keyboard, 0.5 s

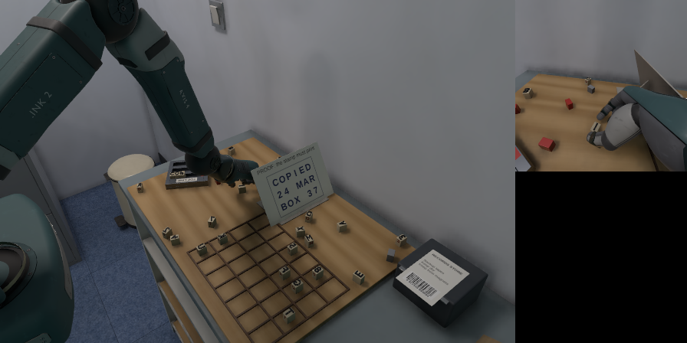R -83 606 800, -22 85 48, 96 9 28, 16, tips 15 25 124, 15 69 126, 6 44 74. Base. Camera 655, -4 58 81, 100 6 0

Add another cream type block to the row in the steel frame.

> d1 f10 x2 thumb 0 3 0 index 0 -3 0
